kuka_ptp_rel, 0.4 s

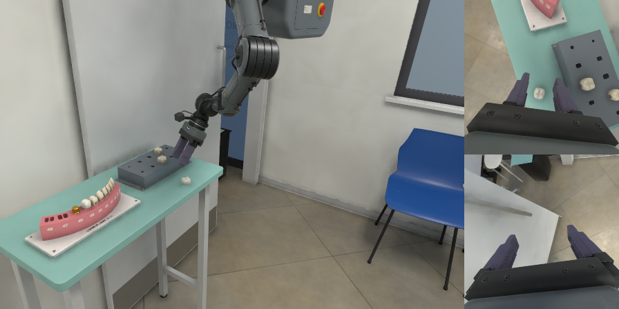R joints 85 35 -126 132 -84 -58 77, 360 -243 253, 51 -19 -84, -77 -54 -35, 94. L joints -58 34 -14 121 50 -58 -114, 108 440 114, 16 49 -86, 95 -30 0, 47. Torso joints 687. Base. Camera -683 1121 618, 57 -70 -42, -76 -65 6

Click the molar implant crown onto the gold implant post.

R: PTP_REL {A1 -0.04, A2 -0.04, A3 0.01, A4 -0.07, A5 0.05, A6 -0.02, A7 -0.03}
L: PTP_REL {A1 6.41, A2 -3.42, A3 -6.31, A4 -9.82, A5 -0.35, A6 5.78, A7 -0.68}
